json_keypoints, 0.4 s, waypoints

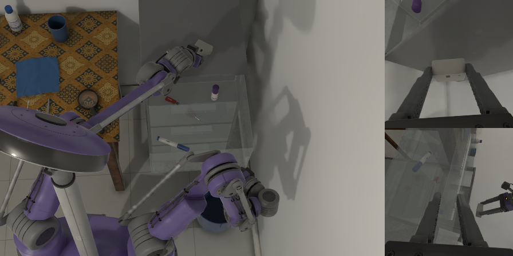R 259 -367 186, 66 69 -30, 22 21 95, 28. L 611 -257 287, 63 -27 -73, 39 92 0, 59. Camera -385 -280 1875, 41 1 -91, 10 -99 4
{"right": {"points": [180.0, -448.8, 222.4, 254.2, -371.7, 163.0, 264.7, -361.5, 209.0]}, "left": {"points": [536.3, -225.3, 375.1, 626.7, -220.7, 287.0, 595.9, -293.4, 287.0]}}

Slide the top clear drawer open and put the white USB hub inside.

{"right": {"points": [179.5, -449.6, 226.3, 255.5, -371.7, 173.0, 262.9, -364.2, 205.3]}, "left": {"points": [422.6, -238.7, 366.5, 509.2, -218.9, 278.6, 496.9, -287.8, 278.8]}}
